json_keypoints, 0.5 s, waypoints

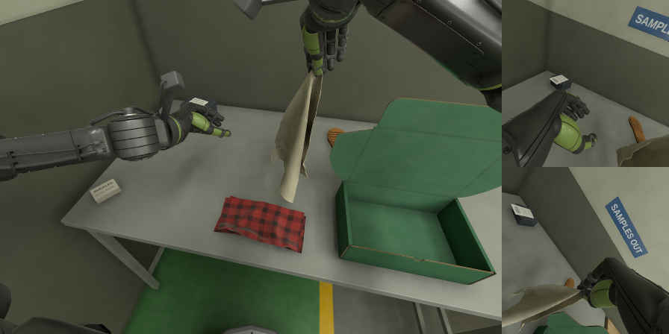R 536 -14 418, 22 -22 -95, 96 22 17, 0, tips 13 45 123, 22 49 125, 3 48 126, -12 47 121, -27 49 109. L 515 179 273, 48 -67 -57, -81 -58 0, 39, tips 15 -20 125, 21 -74 126, 4 -74 125, -13 -75 122, -28 -76 109. Base. Head 12 47. Camera 101 19 596, 67 14 -73, 21 -98 0
{"right": {"points": [509.1, 12.3, 532.3, 525.9, -16.2, 416.5, 545.1, -11.8, 419.9], "thumb": [13.1, 44.9, 123.3], "index": [22.3, 49.3, 125.4], "middle": [3.0, 48.3, 126.4], "ring": [-12.0, 47.3, 121.5], "little": [-27.3, 49.1, 109.3]}, "left": {"points": [457.8, 258.9, 341.3, 491.1, 161.5, 272.7, 539.3, 196.2, 272.7], "thumb": [15.1, -19.9, 124.6], "index": [21.0, -74.3, 125.6], "middle": [4.4, -74.2, 125.3], "ring": [-12.5, -74.9, 121.7], "little": [-27.5, -76.2, 109.5]}, "base": [0.0, 0.0, 0.000], "head": [0.209, 0.816]}

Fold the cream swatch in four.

{"right": {"points": [510.2, 10.9, 531.9, 526.7, -17.6, 416.1, 546.3, -13.1, 419.6], "thumb": [18.4, 70.6, 110.5], "index": [18.8, 31.8, 117.5], "middle": [4.8, 39.0, 121.2], "little": [-28.0, 49.4, 109.3]}, "left": {"points": [458.8, 264.0, 340.9, 492.0, 166.8, 272.3, 540.3, 201.4, 272.3], "thumb": [15.2, -19.6, 124.6], "index": [21.0, -74.7, 125.5], "middle": [4.4, -74.2, 125.2], "ring": [-12.5, -75.2, 121.7], "little": [-27.5, -76.4, 109.4]}, "base": [-0.1, -0.1, 0.000]}
